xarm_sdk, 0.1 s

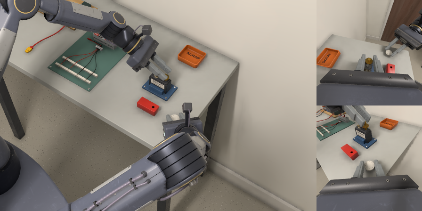R 597 -19 25, 38 74 -55, 89 -46 0, 30. L 652 100 91, 37 -73 -58, -89 -45 0, 22. Camera 24 -586 1174, 39 45 -80, 77 -63 3
right.set_servo_cartesian([597.0, -18.9, 24.5, -179.5, -56.6, 62.5])
right.set_gripper_position(235)
left.set_servo_cartesian([651.7, 100.2, 90.8, -179.9, -54.6, -63.5])
left.set_gripper_position(174)

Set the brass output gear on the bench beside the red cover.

right.set_servo_cartesian([597.2, -19.1, 24.4, -179.5, -56.6, 62.5])
right.set_gripper_position(3)
left.set_servo_cartesian([651.7, 100.0, 90.0, -179.7, -54.6, -63.6])
left.set_gripper_position(4)
